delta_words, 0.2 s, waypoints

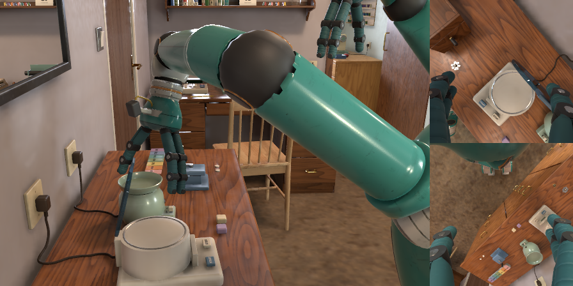R 262 82 862, 0 100 0, -67 0 -74, 126, tips 0 -75 146, 12 74 147, -12 74 147. L -123 301 712, -21 94 -28, -77 2 64, 126, tips 0 75 145, 12 -74 147, -12 -74 147. Camera 1365, 0 32 95, 100 0 0

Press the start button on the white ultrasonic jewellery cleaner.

R right 0 L right 40 down 10 away 10 tipaway 2 ccw 5 tipright 6
